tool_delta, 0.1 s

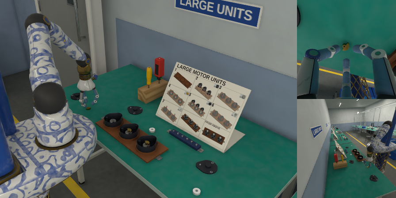R -322 829 1340, 0 100 -1, 58 0 -81, 34, tips 0 -25 147, 21 12 146, -22 12 147. Base. Camera 871, 0 51 86, 100 -1 0

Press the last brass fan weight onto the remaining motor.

R500499501501501501499t500501500i500500500m500500500 B500500500
